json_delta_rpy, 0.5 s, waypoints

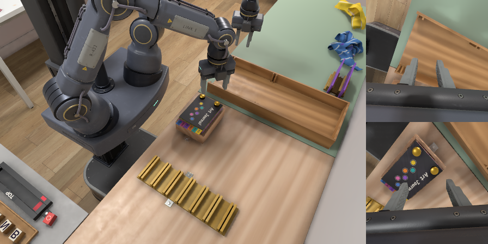R 380 148 174, 1 0 -100, 68 74 1, 70. L 368 416 193, 0 0 -100, 95 31 0, 33. Base. Camera 626 -473 849, -31 51 -80, 85 52 0

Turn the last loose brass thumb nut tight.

{"right": {"position": {"x": -6.0, "y": -6.9, "z": 23.7}, "rotation": {"roll": -0.2, "pitch": 0.1, "yaw": 0.0}}, "left": {"position": {"x": 0.1, "y": 0.2, "z": -0.1}}, "base": {"forward": 0.1, "left": 0.0, "turn_left": 0.0}}
